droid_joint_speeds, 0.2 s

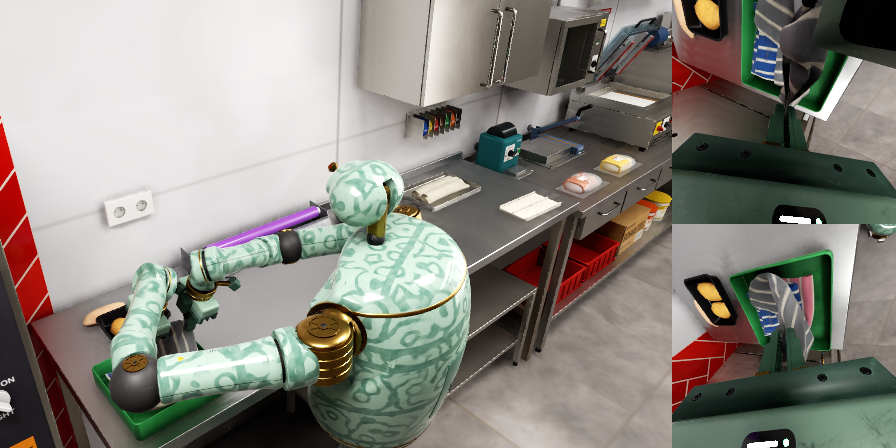R joints 72 -6 -70 85 96 -136 61, 458 85 226, 37 -2 -93, -85 39 -35, 8. L joints 91 45 -90 106 -135 93 102, 509 190 231, 35 -5 -93, -86 39 -34, 4. Torso joints 498. Base. Camera -272 945 1105, 33 -81 -48, -92 -39 3

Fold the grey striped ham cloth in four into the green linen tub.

[0.18, 0.06, 0.04, 0.05, 0.00, -0.08, -0.06, 0.96, 0.11, -0.07, 0.11, -0.10, 0.00, -0.01, -0.02, 0.95, 0.000, 0.000, 0.000, 0.00]
